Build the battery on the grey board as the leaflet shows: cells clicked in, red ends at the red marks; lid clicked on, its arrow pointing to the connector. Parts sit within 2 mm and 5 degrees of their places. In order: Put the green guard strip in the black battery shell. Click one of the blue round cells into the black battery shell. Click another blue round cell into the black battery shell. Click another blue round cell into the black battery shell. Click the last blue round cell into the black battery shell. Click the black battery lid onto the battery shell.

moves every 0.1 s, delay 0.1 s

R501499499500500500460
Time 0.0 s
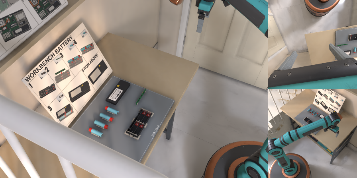C549 R575702519500600500458500409110

R498501497500498500460
R494504494500496500460
R485511488500490500460
R475520481500485500460
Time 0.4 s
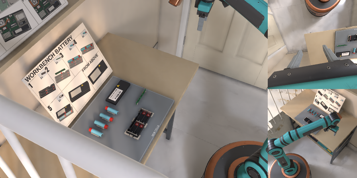C549 R574704518500600500461500408070

R465528474500478500500
R458533469500474501500
R455536467500471501500
R453538466500471501500
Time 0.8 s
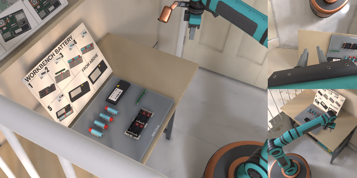C549 R561714509500600500488500401030

R453539466500470500500
R453539466500470501500
R453538466499470501500
R453538466499471501500
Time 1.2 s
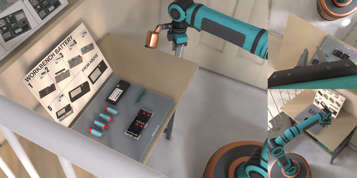C549 R543729497501600501525500403030

R452538466499471501500
R452538466500470501500
R453538466500470501500
R453538467499470501500
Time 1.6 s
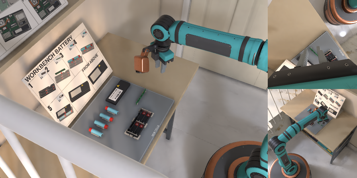C549 R526743485500600501559500419030

R455537469499472501500
R459534471499475500500
R468527477500480500500
R478521484500486501500
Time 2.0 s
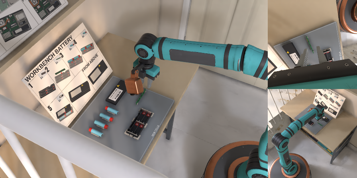C549 R510757474501600500583500444030

R489514491499492501500
R496509496
R499506499
R500504500
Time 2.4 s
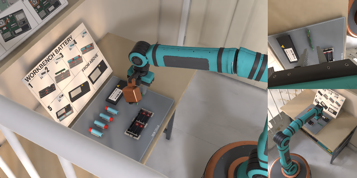C549 R506762471500600500588500453030

hold
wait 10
R501498499
R502498499
hold
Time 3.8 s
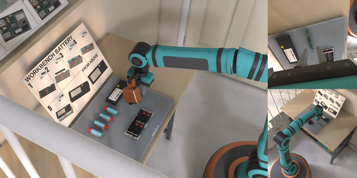C549 R506763471500600499588500452030

hold
hold
R500501500
R499504500501500500486
R499509500
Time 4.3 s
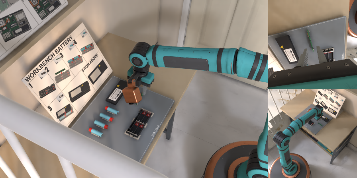C549 R506763471500600499588500452028

R499513500
R500516500
R501517500
R501516500
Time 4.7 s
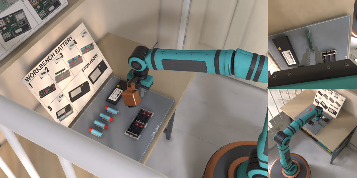C549 R505769471500600500588500452016

R501515500
R501512500
R501509500
hold
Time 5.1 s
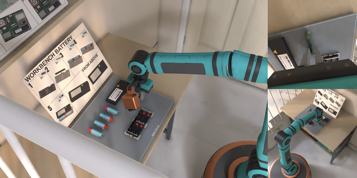C549 R505774471500600500588500452016

hold
hold
R501499500500500500484
hold
hold
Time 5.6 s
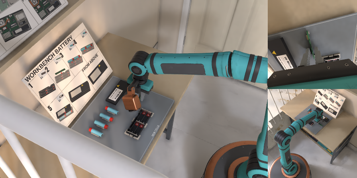C549 R505775471500600500588500452010

hold
hold
hold
R501495499
R500490498
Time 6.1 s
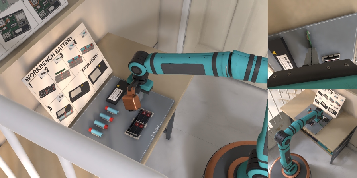C549 R505775471500600500588500453000

R499484491
R497482481
R494484466
R492489454
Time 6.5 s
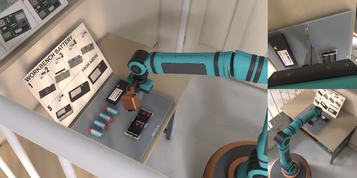C549 R504770467500600500588500452000

R490495445
R489498442
R490500446
R492501454
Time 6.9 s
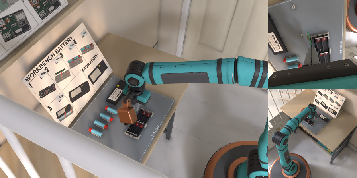C549 R500768448500600501588500452000

R495502469
R497503483
R499503493
R500502498
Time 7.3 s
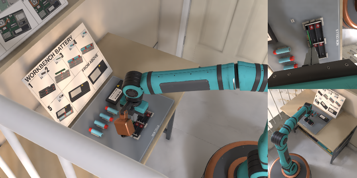C549 R498770437500600501588500452000

R501501500
hold
hold
hold
hold
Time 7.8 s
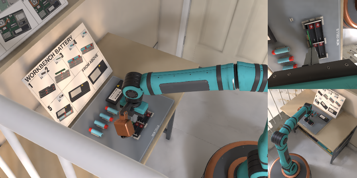C549 R498770437500600500588500452000

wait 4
R501500500
R500501500
R500502500
R500503500
R501503500
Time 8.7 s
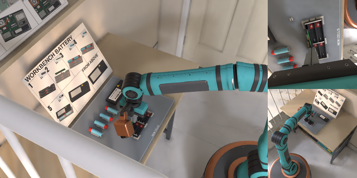C549 R498771437500600500588500452000

R501502500
R501502500
hold
R501501500
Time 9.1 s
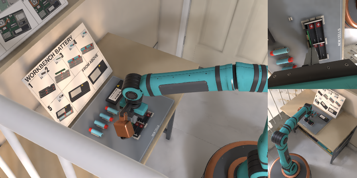C549 R498773437500600500588500452000

hold
hold
hold
R501500500
R501501500
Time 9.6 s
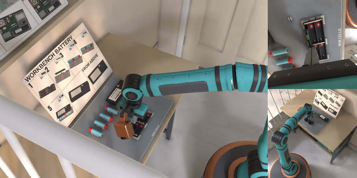C549 R498773437500600500588500452000

R501503501
R501503501500499500514
R501501501500499500509
hold
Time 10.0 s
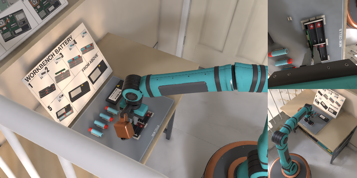C549 R498774437500600500588500453015

hold
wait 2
R501495500
R500491500500502500500
R497485502500507500500
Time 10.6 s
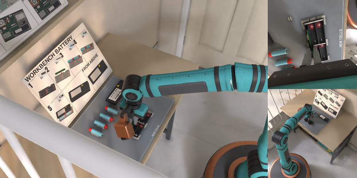C549 R498774437500600500588500453009

R493483505500514500521
R485485510500526500500
R479488515500538501500
R473494519500548501500
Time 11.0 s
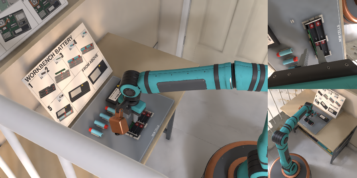C549 R495769438500600500579500439030

R470497521500555501500
R467499523500558500500
R467499523500558500500
R470499521500554500500
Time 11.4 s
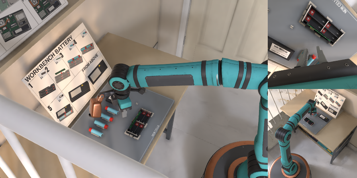C549 R484768446500600500525500403030

R474499519501548501500
R481500514501537501500
R487502510501526501500
R493503505500514500500
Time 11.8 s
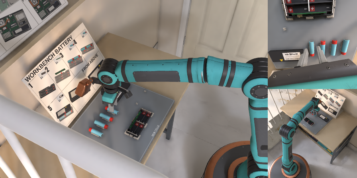C549 R474768453500600500464500407030

R498504502
R500503500
R501502500
hold
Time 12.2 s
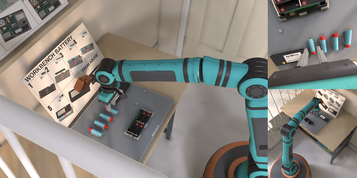C549 R472769454500600500453500412030

hold
hold
R501499500
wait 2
R501502500
R501505501
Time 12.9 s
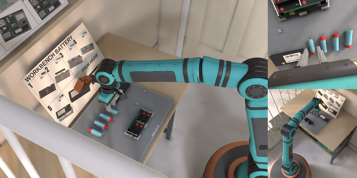C549 R472770454500600500453500412030

R501510501
R501512501
R501512500
R501509500
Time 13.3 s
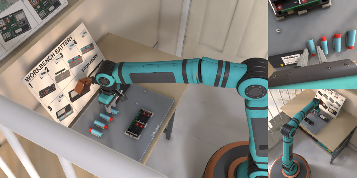C549 R472773454500600500453500412030

hold
R501501500
hold
R501499500501500501470
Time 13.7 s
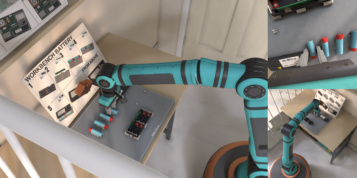C549 R472776454500600500453500412030

hold
R501498500500500500500
hold
hold
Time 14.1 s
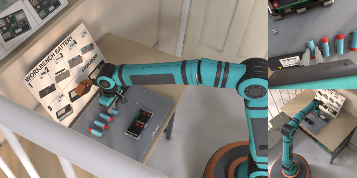C549 R472776454500600500453500412017

hold
R501495500
R501490499
R504484497499505501500
R508481494499511501500
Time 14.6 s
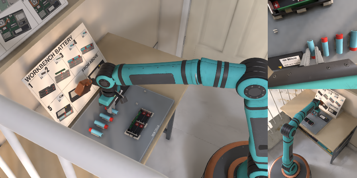C549 R472775454500600500453500412017

R514481489497523503500
R520484483496533504500
R527490478495543506500
R531495474495549507500
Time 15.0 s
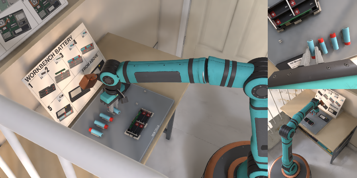C549 R476769451497600497432496426017

R533498472496553508500
R533498472497554508500
R532498473499553508500
R530498474500550508500
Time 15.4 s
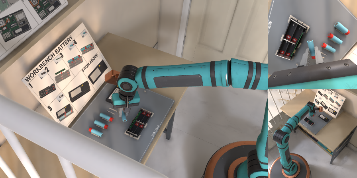C549 R487768441485599498403485483017

R526500478501542507500
R521502482501533505500
R514505488501521503500
R508506494501512501500
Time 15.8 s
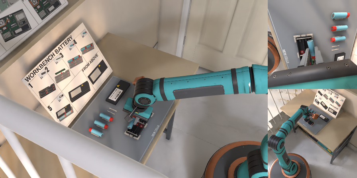C549 R497768432477597509410476536017

R503506498
R501504500
R501502500
hold
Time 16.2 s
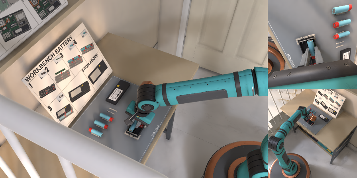C549 R498771431478597513414474545017

hold
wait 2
R501499500500501501500
hold
hold
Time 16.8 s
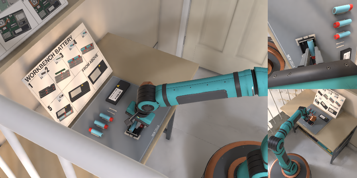C549 R499771431477597513415474546017

hold
R502500500
R502502500
R502504500
R502504500
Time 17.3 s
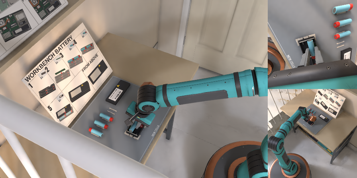C549 R499772431477597513415474546017

hold
R501500500
hold
hold
R501499500500500500514
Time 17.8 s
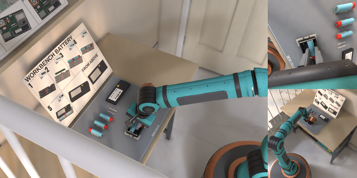C549 R499773431477597513415474546017

R501499500500500500505
hold
hold
R501496500
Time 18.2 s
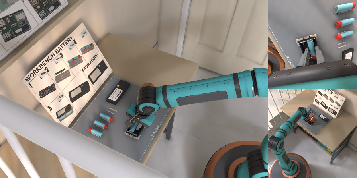C549 R499773431477597513415474546022

R501492500499500499500
R501488500497500495500
R501487501494500489500
R500490501491500484478
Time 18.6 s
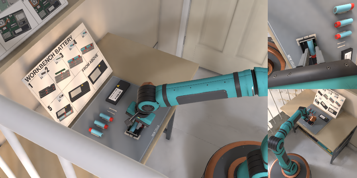C549 R499771431479597512414476546022

R500494501491500483500
R501500500493500487500
R501504500496500493500
R502507500
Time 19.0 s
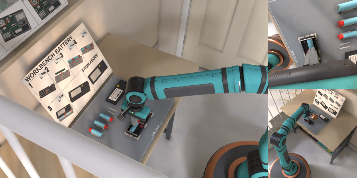C549 R499769431498600502412497547000

R501509500
R501509500
R501509500
R501508500
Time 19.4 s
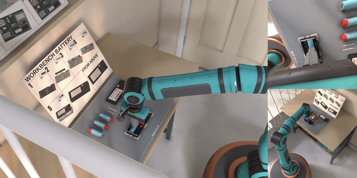C549 R499772431500600500412500548000

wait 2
R501501500
R500496500500499500500
R496490502500493500500
R491484504500485500530
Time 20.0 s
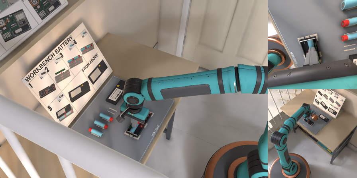C549 R499773431500600500412500547000

R482484508500473500500
R474489512500463500500
R466494515500452500500
R461497517500446500500
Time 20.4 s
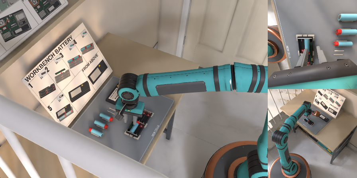C549 R493768433500600500402500519030

R459498517500442501500
R459499518500442501500
R463499517500445501500
R467500515500452501500
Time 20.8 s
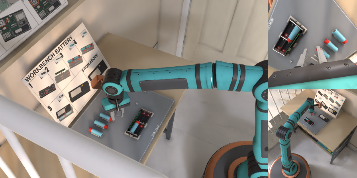C549 R478767439501600500413501451030

R476501511500463501500
R483502508500475501500
R492502504500486501500
R497503502
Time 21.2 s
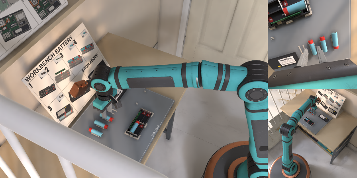C549 R468768444500600500448500414030

R501503500
R501502500
R501501500
hold
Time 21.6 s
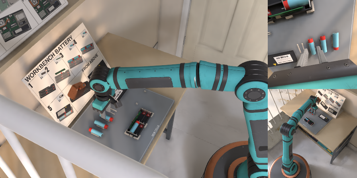C549 R467770444500600500453500412030

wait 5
R501498501
hold
hold
hold
R501502500
R502505501
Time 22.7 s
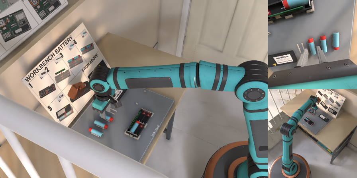C549 R467770444500600500453500412030

R502510501
R501512501
R501512500
R501509500
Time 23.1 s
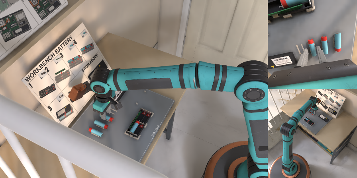C549 R467773445499600500453500412030

hold
R501501500
hold
R501499500500500500470
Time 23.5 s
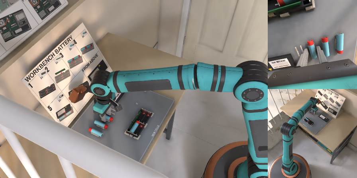C549 R467776445500600500453500412030

hold
hold
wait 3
R501495501
R502490501500499500500
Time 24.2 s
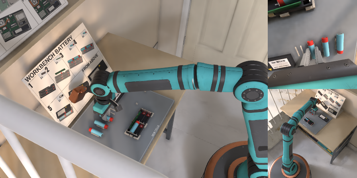C549 R467776445500600501453500412017

R505484501500495499500
R511480500501489499500
R521481500503478499500
R531484500505467499500
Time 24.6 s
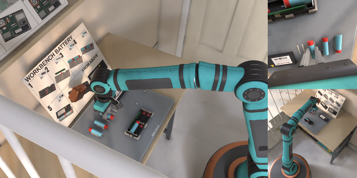C549 R468772445501600501458501409017

R541490501507457499500
R546494501509450500500
R550497501509447501500
R551498501509446502500
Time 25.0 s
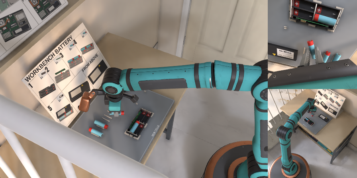C549 R481768445499600509506509401017

R550499501508447503500
R547499501507450505500
R540500501505458505500
R531502501503467504500
